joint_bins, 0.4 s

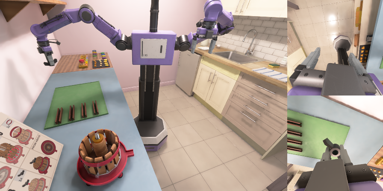R joints 156 38 -74 72 38 -78 -18, 211 -764 1121, 0 -1 -100, -68 -73 1, 31. L joints 152 61 60 114 -8 -130 96, 389 259 1267, 0 0 -100, 0 -100 0, 94. Torso joints 829. Base. Camera 1157 -102 1468, -83 3 -56, 2 100 2

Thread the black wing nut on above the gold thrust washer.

128 125 128 133 128 129 127 58 128 128 128 128 128 128 128 255 128 128 128 128
